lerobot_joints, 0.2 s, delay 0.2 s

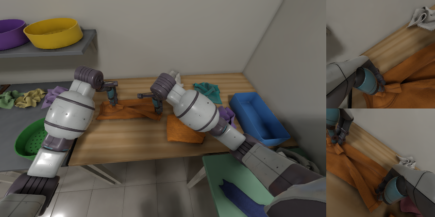R joints 53 27 -37 115 21 -102 51, 646 -102 34, -20 3 -98, 97 -13 -20, 0, tips 20 50 154, 31 64 155, 5 61 154. L joints 59 23 -30 98 27 -92 23, 765 145 43, -19 4 -98, -97 14 19, 0, tips 20 -51 154, 32 -65 155, 3 -62 155. Torso joints 464. Base. Head -14 51. Camera 198 -19 617, 61 -15 -78, -24 -97 0
{"right_j1.pos": 52.9, "right_j2.pos": 27.0, "right_j3.pos": -37.3, "right_j4.pos": 115.3, "right_j5.pos": 21.1, "right_j6.pos": -101.9, "right_j7.pos": 50.5, "right_grip.pos": 0, "right_thumb_x.pos": 20.2, "right_thumb_y.pos": 50.0, "right_thumb_z.pos": 153.6, "right_index_x.pos": 31.3, "right_index_y.pos": 63.8, "right_index_z.pos": 155.3, "right_middle_x.pos": 4.8, "right_middle_y.pos": 60.8, "right_middle_z.pos": 153.8, "left_j1.pos": 59.3, "left_j2.pos": 23.3, "left_j3.pos": -29.6, "left_j4.pos": 97.8, "left_j5.pos": 27.3, "left_j6.pos": -92.0, "left_j7.pos": 22.8, "left_grip.pos": 0, "left_thumb_x.pos": 19.8, "left_thumb_y.pos": -50.8, "left_thumb_z.pos": 154.0, "left_index_x.pos": 31.6, "left_index_y.pos": -64.7, "left_index_z.pos": 155.4, "left_middle_x.pos": 3.3, "left_middle_y.pos": -62.0, "left_middle_z.pos": 154.9, "t1.pos": 464.3, "forward.pos": 0.0, "left.pos": 0.0, "turn_left.pos": 0.0, "pan.pos": -14.1, "tilt.pos": 51.2}

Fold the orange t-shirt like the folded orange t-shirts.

{"right_j1.pos": 52.9, "right_j2.pos": 27.0, "right_j3.pos": -37.3, "right_j4.pos": 115.3, "right_j5.pos": 21.1, "right_j6.pos": -102.0, "right_j7.pos": 50.5, "right_grip.pos": 22, "right_thumb_x.pos": 21.8, "right_thumb_y.pos": 33.9, "right_thumb_z.pos": 153.0, "right_index_x.pos": 29.4, "right_index_y.pos": 83.0, "right_index_z.pos": 153.9, "right_middle_x.pos": 6.3, "right_middle_y.pos": 82.1, "right_middle_z.pos": 154.1, "left_j1.pos": 59.3, "left_j2.pos": 23.3, "left_j3.pos": -29.6, "left_j4.pos": 97.8, "left_j5.pos": 27.3, "left_j6.pos": -92.0, "left_j7.pos": 22.8, "left_grip.pos": 0, "left_thumb_x.pos": 25.5, "left_thumb_y.pos": -89.3, "left_thumb_z.pos": 135.8, "left_index_x.pos": 28.2, "left_index_y.pos": -38.9, "left_index_z.pos": 142.6, "left_middle_x.pos": 6.9, "left_middle_y.pos": -49.6, "left_middle_z.pos": 148.5, "t1.pos": 464.3, "forward.pos": 0.0, "left.pos": 0.0, "turn_left.pos": 0.0, "pan.pos": -14.1, "tilt.pos": 51.2}
